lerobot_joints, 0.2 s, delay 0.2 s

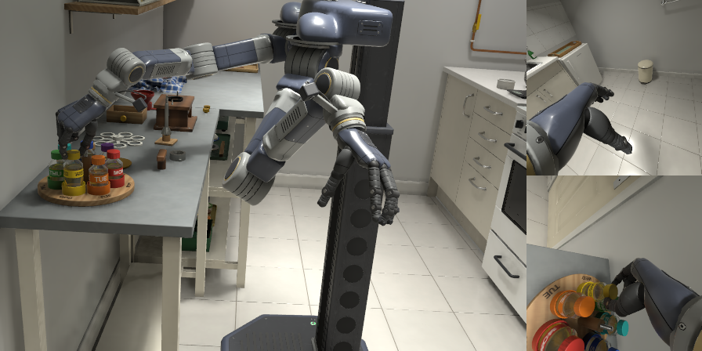R joints -29 82 -70 28 45 -57 7, 626 221 118, 26 -23 -94, 67 75 0, 15, tips 17 26 124, 15 66 126, 7 45 63, -10 43 56, -22 41 51. L joints 51 43 49 119 -30 -93 13, 63 646 185, 24 34 -91, 64 -76 -12, 96, tips 15 12 123, 21 -106 124, 4 -106 125, -13 -107 122, -28 -104 102. Torso joints 589. Base. Camera 289 1512 546, -8 -94 -34, -100 6 7
{"right_j1.pos": -28.8, "right_j2.pos": 82.0, "right_j3.pos": -70.1, "right_j4.pos": 28.0, "right_j5.pos": 44.6, "right_j6.pos": -57.4, "right_j7.pos": 6.7, "right_grip.pos": 16, "right_thumb_x.pos": 16.5, "right_thumb_y.pos": 25.5, "right_thumb_z.pos": 124.3, "right_index_x.pos": 14.7, "right_index_y.pos": 66.2, "right_index_z.pos": 125.6, "right_middle_x.pos": 6.9, "right_middle_y.pos": 44.9, "right_middle_z.pos": 62.6, "right_ring_x.pos": -9.7, "right_ring_y.pos": 43.3, "right_ring_z.pos": 56.0, "right_little_x.pos": -21.6, "right_little_y.pos": 41.4, "right_little_z.pos": 50.8, "left_j1.pos": 50.6, "left_j2.pos": 43.3, "left_j3.pos": 49.3, "left_j4.pos": 119.3, "left_j5.pos": -29.8, "left_j6.pos": -92.8, "left_j7.pos": 13.0, "left_grip.pos": 100, "left_thumb_x.pos": 15.0, "left_thumb_y.pos": 12.0, "left_thumb_z.pos": 123.1, "left_index_x.pos": 21.1, "left_index_y.pos": -105.6, "left_index_z.pos": 124.2, "left_middle_x.pos": 3.9, "left_middle_y.pos": -106.2, "left_middle_z.pos": 125.3, "left_ring_x.pos": -12.6, "left_ring_y.pos": -106.9, "left_ring_z.pos": 121.5, "left_little_x.pos": -28.1, "left_little_y.pos": -104.4, "left_little_z.pos": 102.2, "t1.pos": 589.3, "forward.pos": 0.0, "left.pos": 0.0, "turn_left.pos": 0.0}

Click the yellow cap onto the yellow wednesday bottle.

{"right_j1.pos": -29.2, "right_j2.pos": 80.9, "right_j3.pos": -70.2, "right_j4.pos": 27.0, "right_j5.pos": 44.1, "right_j6.pos": -56.0, "right_j7.pos": 6.8, "right_grip.pos": 17, "right_thumb_x.pos": 16.5, "right_thumb_y.pos": 23.6, "right_thumb_z.pos": 124.5, "right_index_x.pos": 14.8, "right_index_y.pos": 67.7, "right_index_z.pos": 125.6, "right_middle_x.pos": 6.9, "right_middle_y.pos": 45.0, "right_middle_z.pos": 62.6, "right_ring_x.pos": -9.8, "right_ring_y.pos": 43.4, "right_ring_z.pos": 55.8, "right_little_x.pos": -21.3, "right_little_y.pos": 41.4, "right_little_z.pos": 50.7, "left_j1.pos": 50.6, "left_j2.pos": 43.3, "left_j3.pos": 49.3, "left_j4.pos": 119.3, "left_j5.pos": -29.8, "left_j6.pos": -92.7, "left_j7.pos": 13.0, "left_grip.pos": 100, "left_thumb_x.pos": 15.0, "left_thumb_y.pos": 12.0, "left_thumb_z.pos": 123.1, "left_index_x.pos": 21.1, "left_index_y.pos": -105.6, "left_index_z.pos": 124.2, "left_middle_x.pos": 3.9, "left_middle_y.pos": -106.2, "left_middle_z.pos": 125.3, "left_ring_x.pos": -12.6, "left_ring_y.pos": -106.9, "left_ring_z.pos": 121.5, "left_little_x.pos": -28.1, "left_little_y.pos": -104.4, "left_little_z.pos": 102.2, "t1.pos": 589.3, "forward.pos": -0.1, "left.pos": 0.0, "turn_left.pos": 0.0}
